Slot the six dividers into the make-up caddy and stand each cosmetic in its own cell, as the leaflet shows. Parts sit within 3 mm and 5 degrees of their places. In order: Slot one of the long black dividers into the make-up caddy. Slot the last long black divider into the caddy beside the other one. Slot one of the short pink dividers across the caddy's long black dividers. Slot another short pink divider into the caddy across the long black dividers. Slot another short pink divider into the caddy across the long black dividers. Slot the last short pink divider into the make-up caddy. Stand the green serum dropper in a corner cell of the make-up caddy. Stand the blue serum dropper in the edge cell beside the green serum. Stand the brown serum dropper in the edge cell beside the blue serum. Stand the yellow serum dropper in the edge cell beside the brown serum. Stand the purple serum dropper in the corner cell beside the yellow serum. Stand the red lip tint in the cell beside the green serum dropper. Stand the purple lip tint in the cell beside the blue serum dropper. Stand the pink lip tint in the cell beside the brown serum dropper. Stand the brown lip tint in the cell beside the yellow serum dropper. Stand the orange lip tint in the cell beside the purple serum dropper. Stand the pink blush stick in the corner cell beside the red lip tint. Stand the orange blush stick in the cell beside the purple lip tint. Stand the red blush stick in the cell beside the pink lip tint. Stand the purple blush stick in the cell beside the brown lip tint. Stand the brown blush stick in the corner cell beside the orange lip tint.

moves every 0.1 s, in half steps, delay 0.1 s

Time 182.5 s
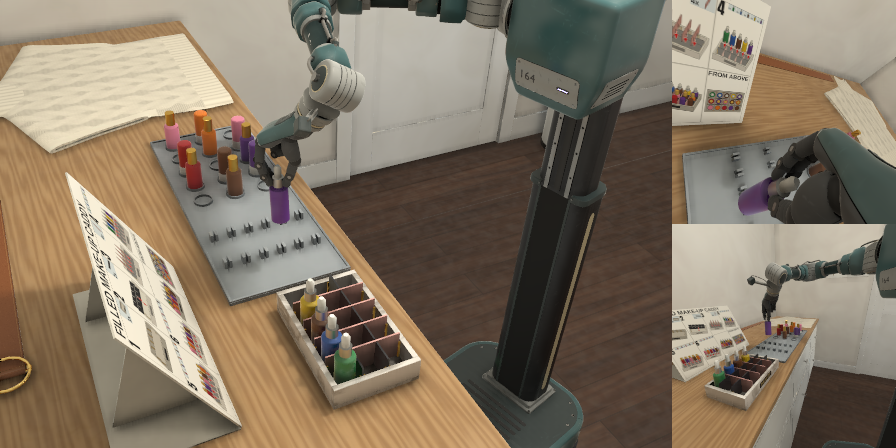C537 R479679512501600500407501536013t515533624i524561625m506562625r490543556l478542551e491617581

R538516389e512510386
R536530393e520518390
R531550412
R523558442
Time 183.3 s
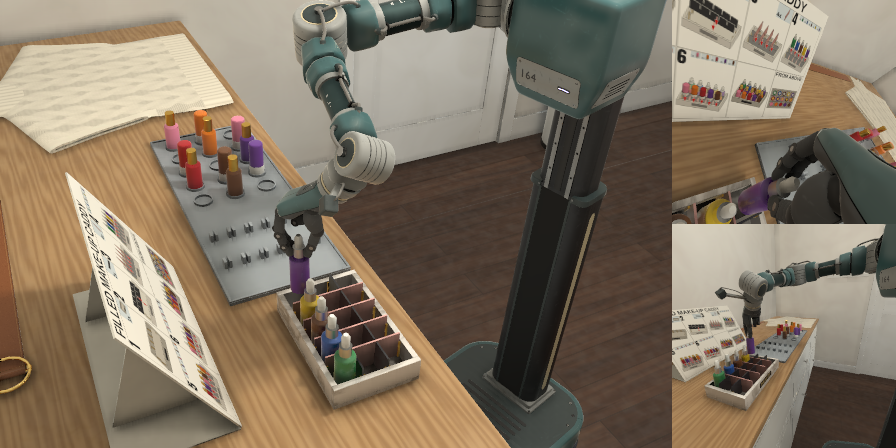C537 R487692484502600500407502536013t515533624i523561625m506562625r490543556l478542551e496625555

hold
R502500496500498502500
R504502494
R504510496
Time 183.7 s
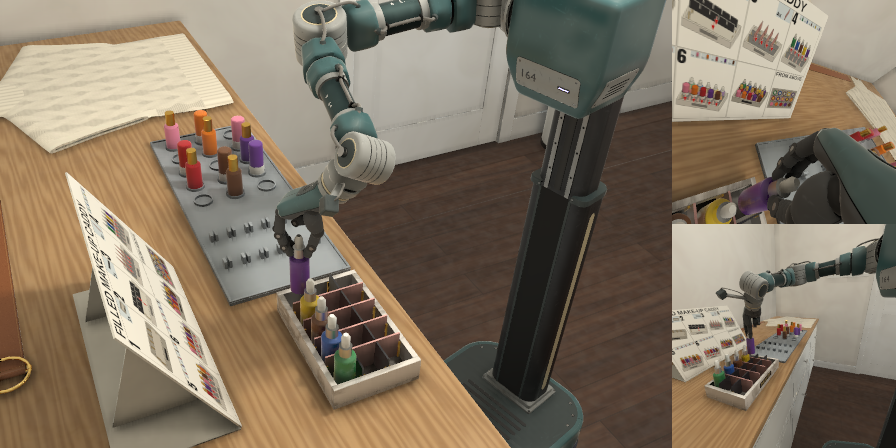C537 R487692484501600500406501535013t515533624i523561625m506562625r490543556l478542551e496625554

R504518500
R502528500
R502534500
R502542500e506518490
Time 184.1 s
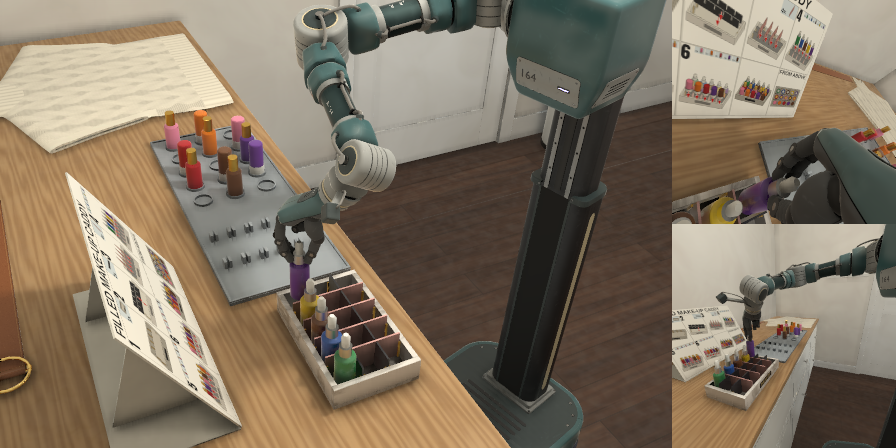C537 R487697484501600500406501535013t515533624i523561625m506561625r490543556l478542551e496628554

R504546500
R504538500
R504528500
R502518500500500502500
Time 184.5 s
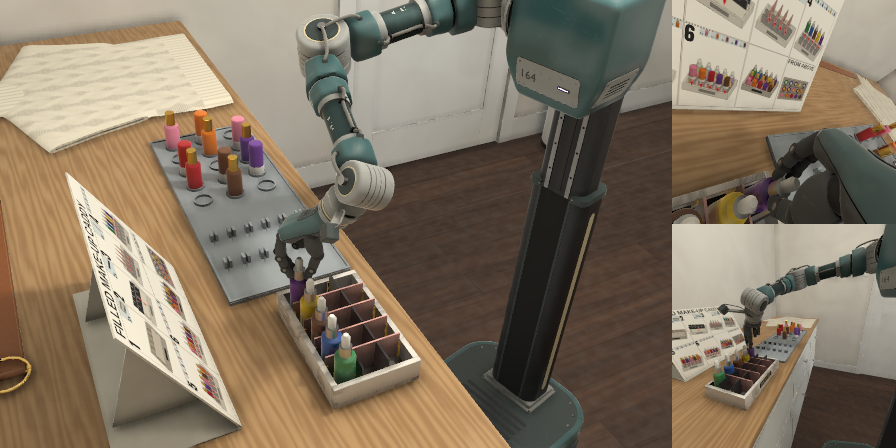C537 R488706484501600500406501535013t515533624i523561625m506561625r490543556l478542551e497632553

R502512500
hold
hold
R504500500
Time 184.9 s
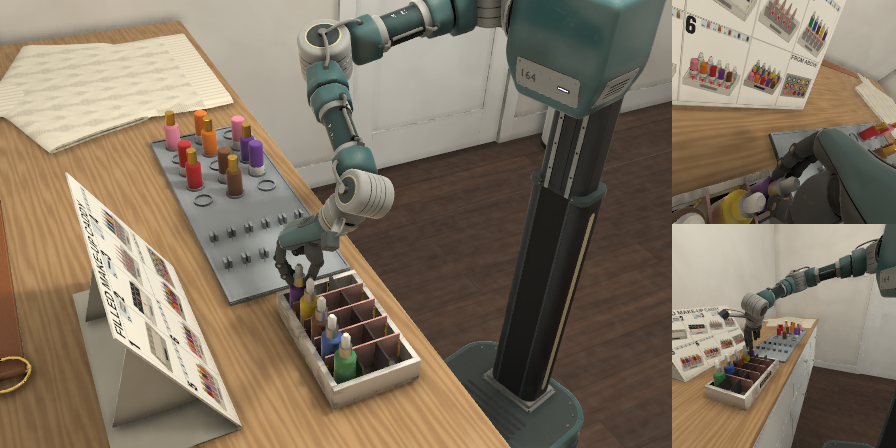C537 R487708484500600500406500535013t516533624i523561625m506561625r490543556l478542551e498633552

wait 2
Rt500507498i500496499m500497499
Rt500499500i500499500m500499500
Ri500501500m500501500
Rt500499500i499502500m500502500
Rt500499500i500503500m500503500
Rt500497500i500503500m500503500
